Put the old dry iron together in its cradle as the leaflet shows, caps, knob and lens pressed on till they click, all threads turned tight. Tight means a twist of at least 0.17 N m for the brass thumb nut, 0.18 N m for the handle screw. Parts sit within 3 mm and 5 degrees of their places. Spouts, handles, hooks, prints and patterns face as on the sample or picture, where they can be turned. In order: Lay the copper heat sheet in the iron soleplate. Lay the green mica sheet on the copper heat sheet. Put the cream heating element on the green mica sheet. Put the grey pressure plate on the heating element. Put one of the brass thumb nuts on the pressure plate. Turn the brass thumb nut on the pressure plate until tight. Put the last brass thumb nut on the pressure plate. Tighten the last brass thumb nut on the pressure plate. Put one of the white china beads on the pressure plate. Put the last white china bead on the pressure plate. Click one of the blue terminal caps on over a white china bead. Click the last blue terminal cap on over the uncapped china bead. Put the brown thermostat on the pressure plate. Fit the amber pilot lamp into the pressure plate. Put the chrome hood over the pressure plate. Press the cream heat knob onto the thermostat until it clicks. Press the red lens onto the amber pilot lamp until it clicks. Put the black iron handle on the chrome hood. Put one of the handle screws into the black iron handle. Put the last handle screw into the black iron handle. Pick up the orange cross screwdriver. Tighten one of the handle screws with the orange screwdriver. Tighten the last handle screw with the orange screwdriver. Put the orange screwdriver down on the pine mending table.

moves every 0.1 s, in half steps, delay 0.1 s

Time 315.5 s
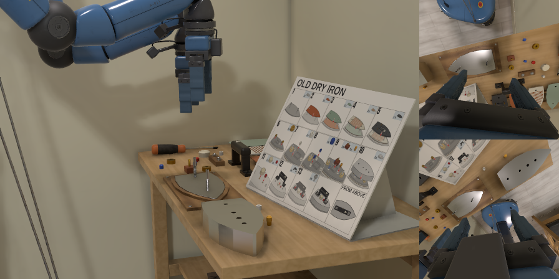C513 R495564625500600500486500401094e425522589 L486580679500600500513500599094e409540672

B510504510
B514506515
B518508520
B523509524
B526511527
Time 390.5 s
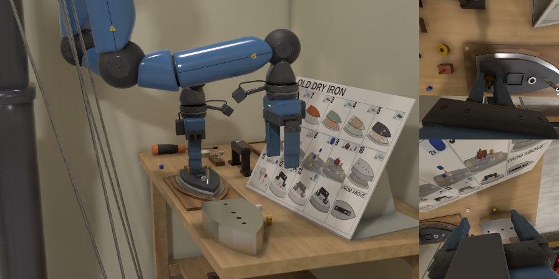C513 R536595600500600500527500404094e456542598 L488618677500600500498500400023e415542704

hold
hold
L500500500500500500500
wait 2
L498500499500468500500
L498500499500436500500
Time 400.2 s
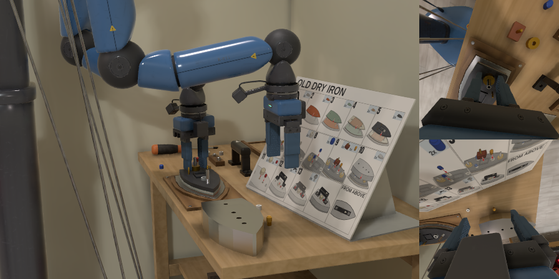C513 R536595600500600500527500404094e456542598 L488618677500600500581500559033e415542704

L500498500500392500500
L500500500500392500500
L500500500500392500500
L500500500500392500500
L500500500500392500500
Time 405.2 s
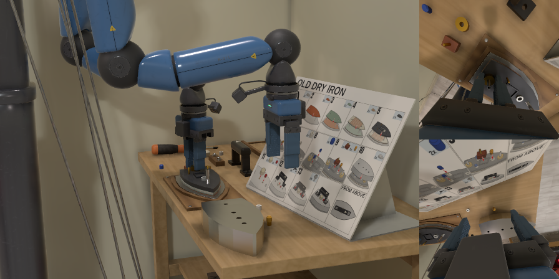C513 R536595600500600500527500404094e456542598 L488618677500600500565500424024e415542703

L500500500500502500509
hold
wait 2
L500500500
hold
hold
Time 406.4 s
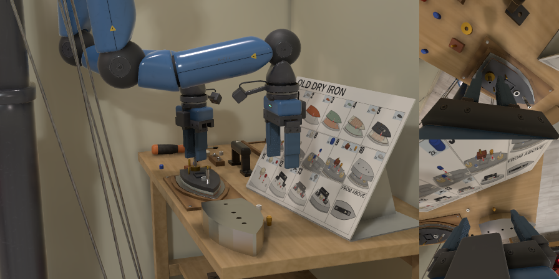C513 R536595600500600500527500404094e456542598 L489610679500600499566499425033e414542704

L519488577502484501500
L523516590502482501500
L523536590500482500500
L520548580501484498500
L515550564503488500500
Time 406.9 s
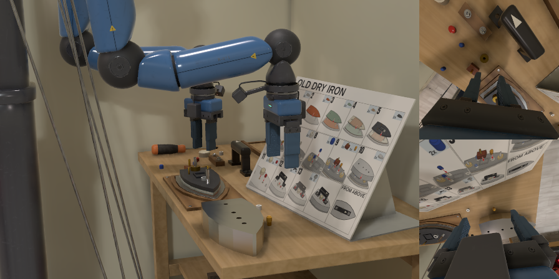C513 R536595600500600500527500404094e456542598 L494612700500600499577499436037e415542702

L505542534503492500500
L498532509
L496518499
hold
hold
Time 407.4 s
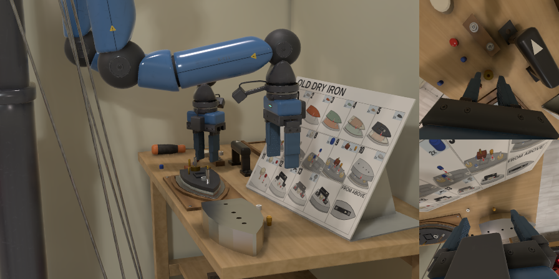C513 R536595600500600500527500404094e456542598 L495620706500600500580500440037e418542702

hold
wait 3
L500504500
L499510502
L499520502
L500526500
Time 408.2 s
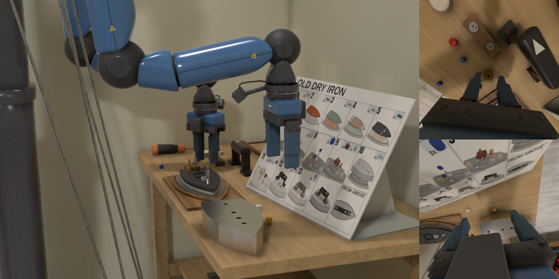C513 R536595600500600500527500404094e456542598 L495622706500600500580500440037e418542702

L500522500
L500514500
L500506500
hold
L498500499500500500463
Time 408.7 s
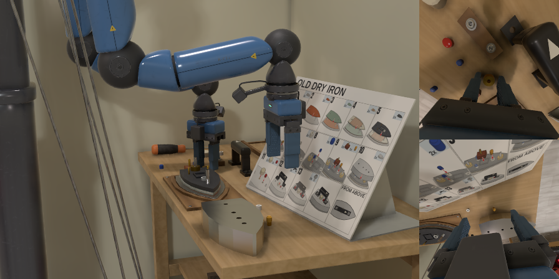C513 R536595600500600500527500404094e456542598 L495627706500600500580500440037e419542702

hold
hold
hold
hold
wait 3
L500486500
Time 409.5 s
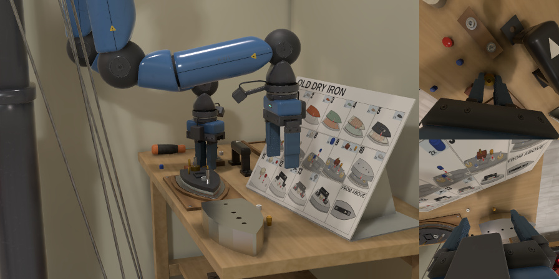C513 R536595600500600500527500404094e456542598 L495627706500600500580500440024e419542702

L501470496500498500500
L501460476500488500500
L500456457499476502500
L498458449499468502500
L500462447500464500500
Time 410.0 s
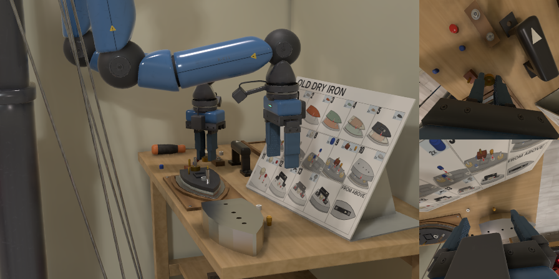C513 R536595600500600500527500404094e456542598 L495616698500600500589500454024e417542702

L501466448500462500500
L500468450498462499500
L501468448498462499500
L500468447499462502500
L501468448499462502500
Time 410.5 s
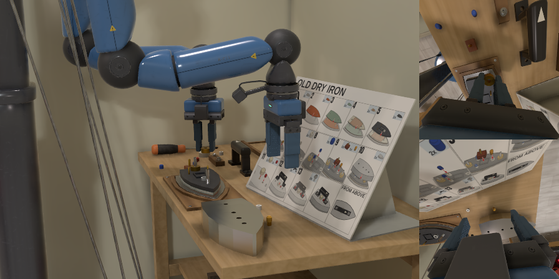C513 R536595600500600500527500404094e456542598 L495607684500600500599500489024e418542702

L501468448500462500500
L500470447500462500500
L500470447499464502500
L501470446497462500500
L501472446498462499500
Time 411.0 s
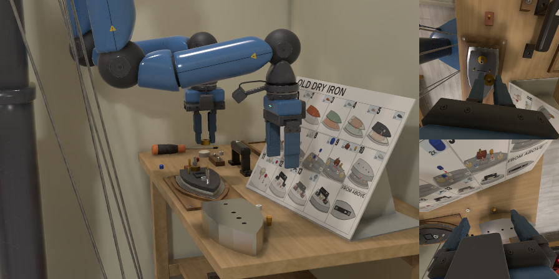C513 R536595600500600500527500404094e456542598 L495599670500600500598500521024e421542701

L501474446500462500500
L502478444500462500500
L502484441499462502500
L502492441499462502500
L504512445500464500500
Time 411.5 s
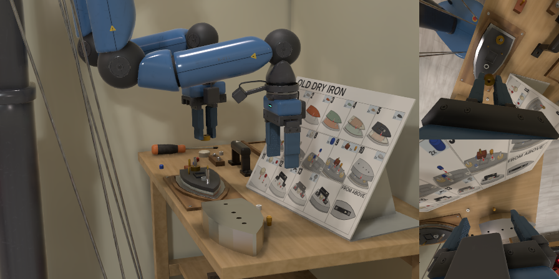C513 R536595600500600500527500404094e456542598 L496594655500600500584500555024e427542697

L505532454500470500500
L504538471498482499500
L504532488498492499500
L501518498
hold
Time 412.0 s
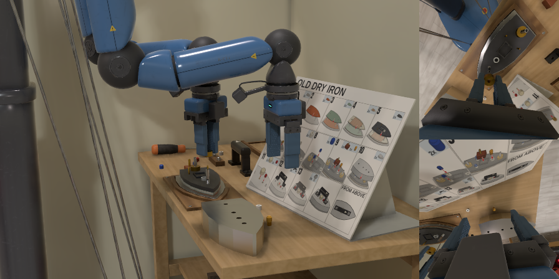C513 R536595600500600500527500404094e456542598 L497602646500600500572500570024e432541693

hold
hold
hold
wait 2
L500508500
L500516500
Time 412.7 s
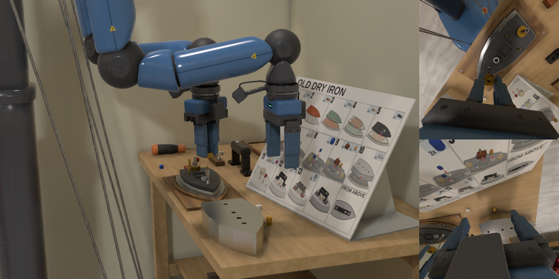C513 R536595600500600500527500404094e456542598 L497602646500600500572500570024e432541693

L500522500
L500526500
L500524500
L500516500
L500510500
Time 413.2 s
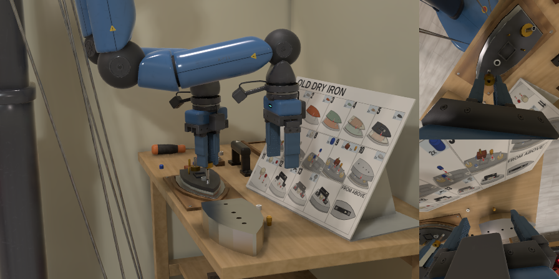C513 R536595600500600500527500404094e456542598 L497609646500600500572500570024e432541693

L500508500
L500506500
L500506500
hold
hold
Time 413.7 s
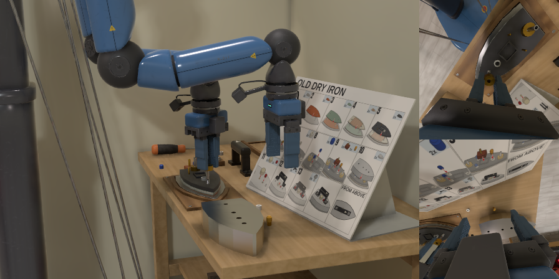C513 R536595600500600500527500404094e456542598 L497610646500600500572500570024e433541692

hold
L498504499
L500502497
hold
L500500500
L499500502
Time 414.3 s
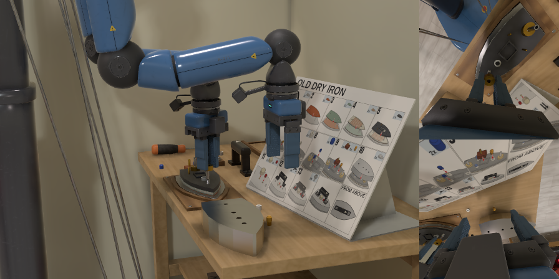C513 R536595600500600500527500404094e456542598 L497610646500600500572500570024e433541692

hold
L498500503
L496500502
hold
L500500497
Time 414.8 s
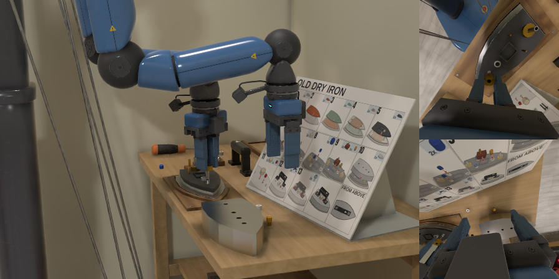C513 R536595600500600500527500404094e456542598 L496610646500600500572500570024e432541693

L501500496
L502500497
L501502498
L500504500
hold
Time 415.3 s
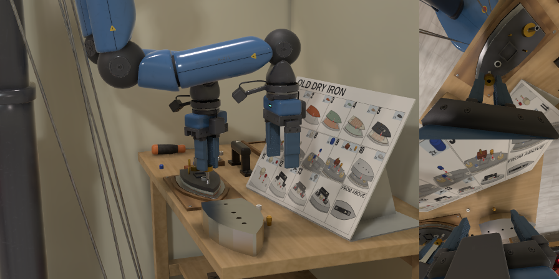C513 R536595600500600500527500404094e456542598 L497611646500600500572500570024e432541693

hold
hold
L500506500
L500514500
L500524500
L500530500
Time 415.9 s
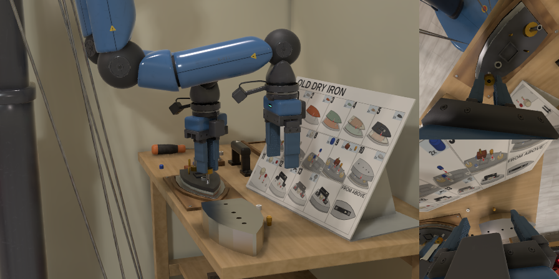C513 R536595600500600500527500404094e456542598 L497613646500600500572500570024e433541692

L500524500
L500516500
hold
L501504498
hold
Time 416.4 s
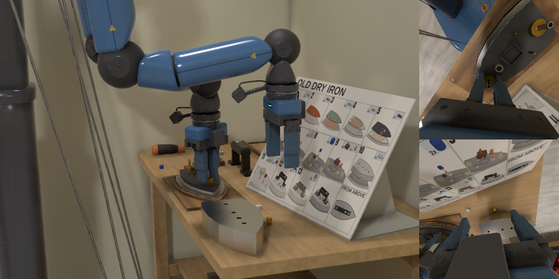C513 R536595600500600500527500404094e456542598 L497617646500600500572500570024e433541692

hold
L501504498500528500500
L501504498500558500500
L501504498500578500500
L501504498500592500500
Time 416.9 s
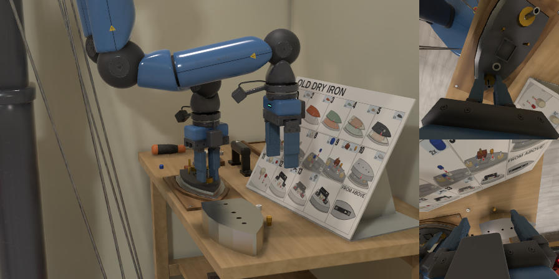C513 R536595600500600500527500404094e456542598 L497617646500600500588500547023e434541692

L501504498500596500500
L501504498500596500500
L501504498500598500500
L501504498500598500500
L501504498500596500500
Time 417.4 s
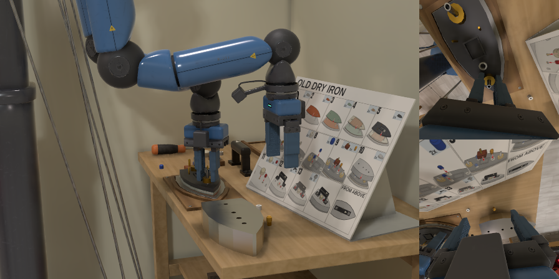C513 R536595600500600500527500404094e456542598 L497617646500600500591500459023e434541692

L501506498499596502500
L501506498499598502500
L501504498500598500500
L501506498500596500500
L501506498500594500500
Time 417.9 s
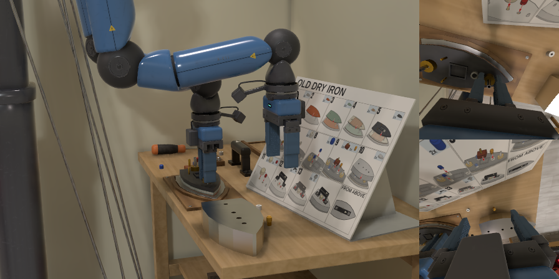C513 R536595600500600500527500404094e456542598 L497617646500600500523500403023e434541692

L501506498498584499500
L501506498500570500510
L501506498500542500500
hold
hold
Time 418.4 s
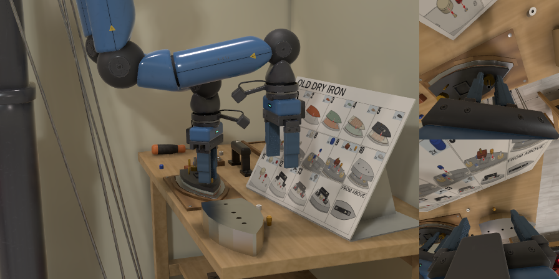C513 R536595600500600500527500404094e456542598 L497618646500600500465500406033e434541692

hold
hold
L502502501498470499500
L502502501498436499500
L497502500500414500500
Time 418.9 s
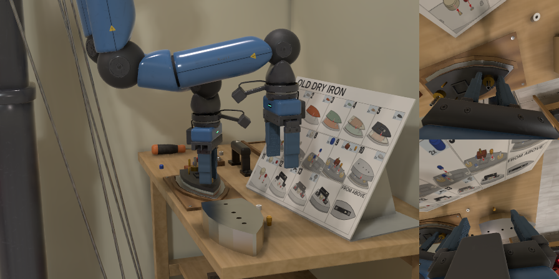C513 R536595600500600500527500404094e456542598 L497618646500600500480500402034e434541691

L494502501499400502500
L494502501499396502500
L494502501500396500500
L496502499500394500500
L497500500499394502500
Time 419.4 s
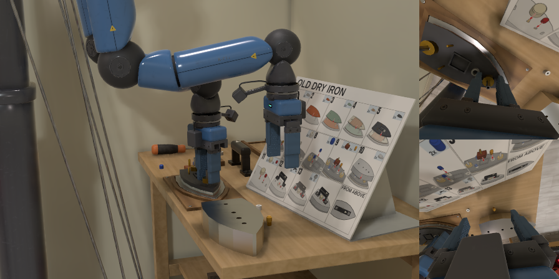C513 R536595600500600500527500404094e456542598 L497618646501600500575500434033e433541692

L498500499499396502500
L500500500500396500500
L501498498500394500500
L500498500500394500500
L500498500500396500500
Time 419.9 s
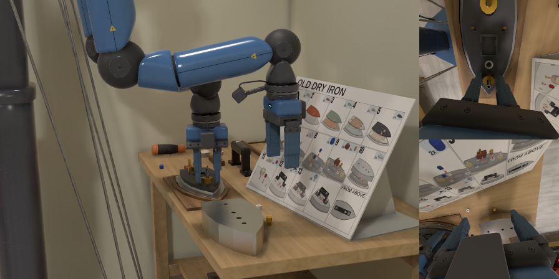C513 R536595600500600500527500404094e456542598 L497618646500600500598500518033e434541692

L500500500500396500500
L500500500500396500500
L500498500500396500500
L500498500500396500500
L499500502500396500500
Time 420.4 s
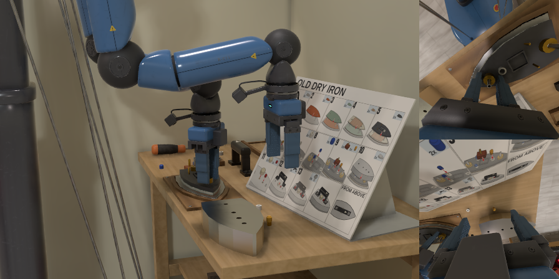C513 R536595600500600500527500404094e456542598 L497617646500600500539500592033e434541692

L499500502500394500500
L500498500500394500500
L500498500500396500500
L500498500500396500500
L500500500500396500500
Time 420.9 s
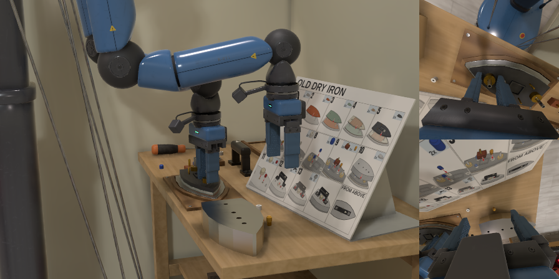C513 R536595600500600500527500404094e456542598 L497617646500600500443500582033e434541692

L500500500500396500500
L498498499500396500500
L498498499500396500500
L500500500500396500500
L500500500500398500500
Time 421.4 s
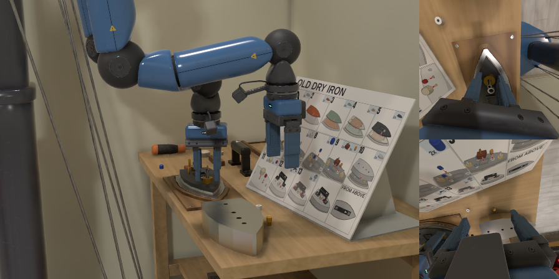C513 R536595600500600500527500404094e456542598 L497617646500600500400500496033e434541692

L500498500500410500500
L500498500500426500500
L500500500501456498500
hold
hold
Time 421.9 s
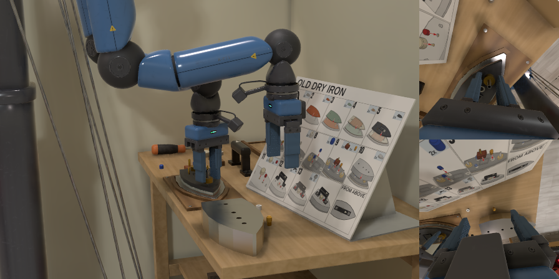C513 R536595600500600500527500404094e456542598 L497617646500600500423500437033e434541692

L500500500500500500466
hold
hold
hold
hold
hold
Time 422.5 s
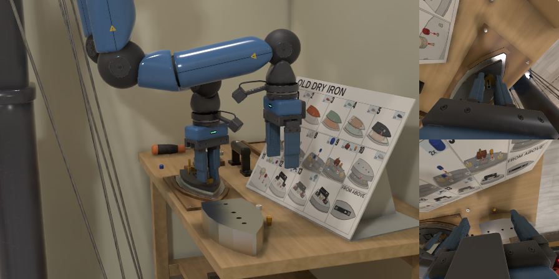C513 R536595600500600500527500404094e456542598 L497617646500600500423500437024e434541692

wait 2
L500498500500532500500
L500498500500564500500
L500500500500586500500
L500500500500598500500
L502500501500604500500
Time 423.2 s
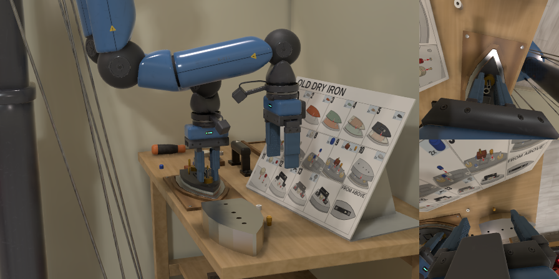C513 R536595600500600500527500404094e456542598 L497617646500600500400500493024e433541692

L502500501500604500500
L502500501500604500500
L502500501500604500500
L502500501500604500500
L503500500500604500500
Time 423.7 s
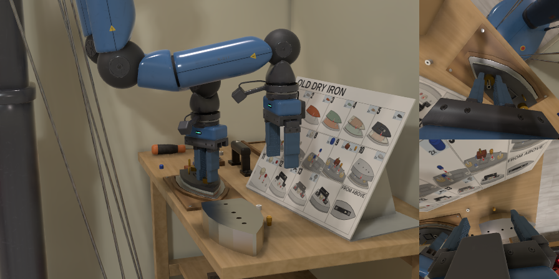C513 R536595600500600500527500404094e456542598 L496617646500600500432500573024e433541692

L503500500500606500500
L503500500500606500500
L503500500500604500500
L503500500500604500500
L503500500500604500500
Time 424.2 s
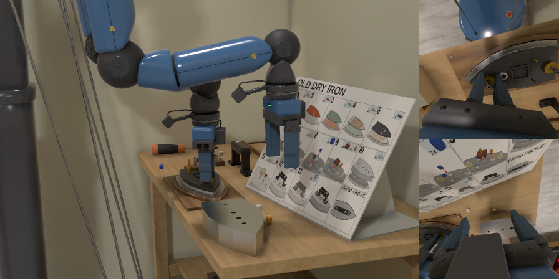C513 R536595600500600500527500404094e456542598 L496617646500600500525500597024e433541692

L504500498500604500500
L504500498500604500500
L502500497498604499500
L502500497498606499500
L502500497500606500500
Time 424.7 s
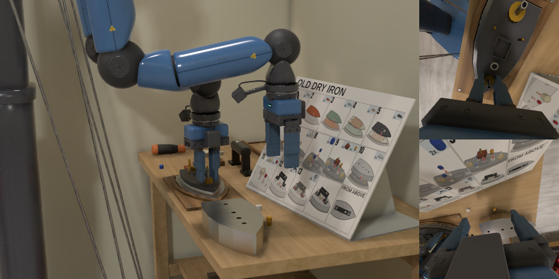C513 R536595600500600500527500404094e456542598 L496617646500600500595500531024e433541692

L502500497500604500500
L501500496500604500500
L500500497499604502500
L500500497499604502500
L500500497500604500500
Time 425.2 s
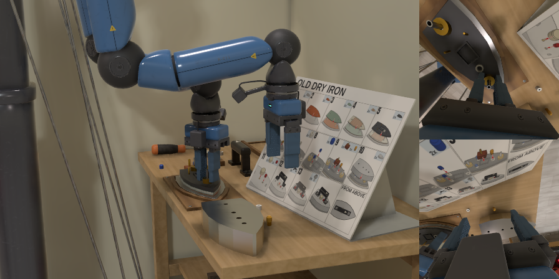C513 R536595600500600500527500404094e456542598 L497617646500600500578500437024e434541692

L500500497500606500500
L500500497500606500500
L500500497499602502500
L498500499499590502500
L498500499500574500510
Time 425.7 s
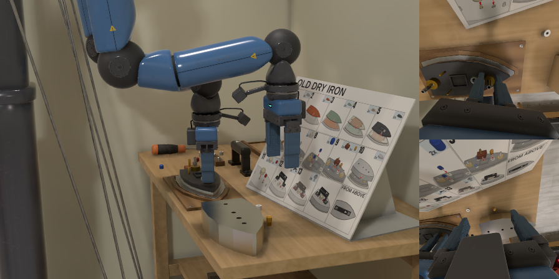C513 R536595600500600500527500404094e456542598 L497617646500600500491500400024e434541692

L498500499500544500500
hold
hold
hold
hold
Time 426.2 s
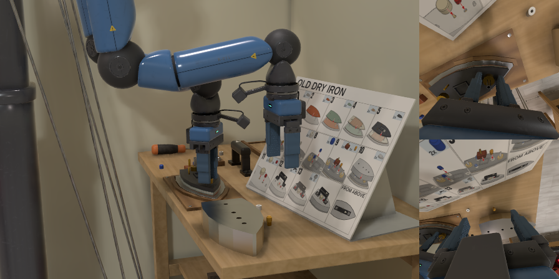C513 R536595600500600500527500404094e456542598 L497617646500600500465500406034e434541692

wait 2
L500500500500468500500
L500498500500436500500
L500498500500414500500
L500500500500402500500
L500500500500398500500
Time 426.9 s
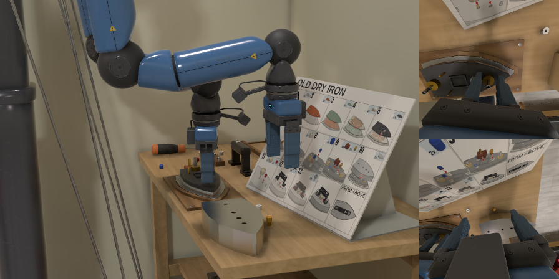C513 R536595600500600500527500404094e456542598 L497617646500600500506500400034e434541692

L500498500500396500500
L499498502500394500500
L499500502500396500500
L500500500500396500500
L500500500500396500500
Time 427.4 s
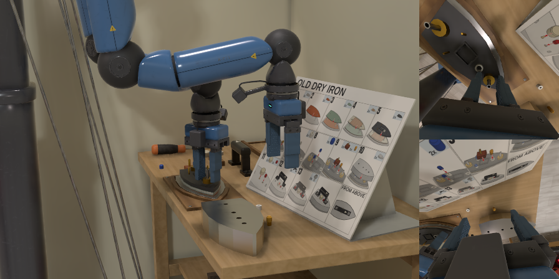C513 R536595600500600500527500404094e456542598 L497617646500600500587500450034e433541692

L500500500500396500500
L500500500500396500500
L500498500500396500500
L500498500500396500500
L500500500500394500500
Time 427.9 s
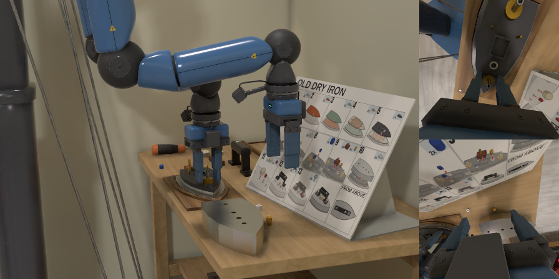C513 R536595600500600500527500404094e456542598 L497617646500600500584500555034e433541692

L500500500500396500500
L500498500500396500500
L498498499500396500500
L498500499500396500500
L500500500499394502500
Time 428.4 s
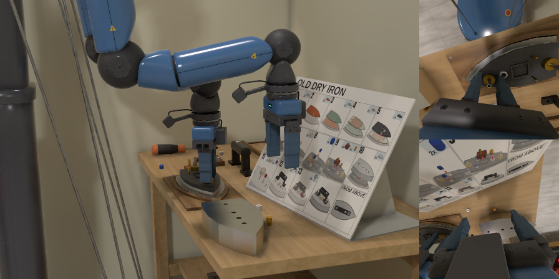C513 R536595600500600500527500404094e456542598 L497617646500600500509500600034e433541692

L500498500499394502500
L500500500500396500500
L500500500500396500500
L500500500500396500500
L500498500500396500500
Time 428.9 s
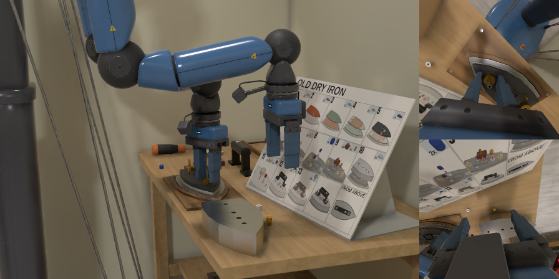C513 R536595600500600500527500404094e456542598 L497617646500600500421500561034e433541692

L500498500500396500500
L500500500500396500500
L500500500500398500500
L500500500500408500500
L500498500500426500500
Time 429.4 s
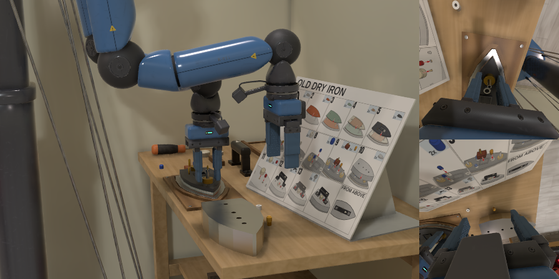C513 R536595600500600500527500404094e456542598 L497617646500600500405500468034e433541692

L500498500500458500500
L500500500500486500500
hold
L500500500500500500466
hold
hold
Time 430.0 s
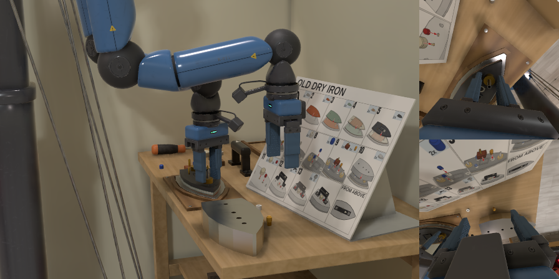C513 R536595600500600500527500404094e456542598 L497617646500600500423500436034e433541692

hold
hold
hold
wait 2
L500500500500532500500
L500500500500564500500
